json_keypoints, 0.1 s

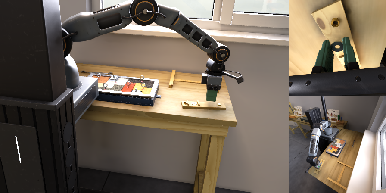R 261 -563 46, 0 0 -100, -100 2 0, 21. Base. Camera -794 -443 497, 90 14 -41, 17 -99 4
{"arm": {"points": [261.3, -563.1, 166.3, 281.7, -563.6, 46.2, 240.4, -562.5, 46.3]}, "base": [0.0, 0.0, 0.000]}

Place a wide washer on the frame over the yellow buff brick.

{"arm": {"points": [260.2, -544.8, 205.9, 269.9, -545.0, 85.9, 250.0, -544.5, 86.0]}, "base": [0.2, 0.0, 0.000]}
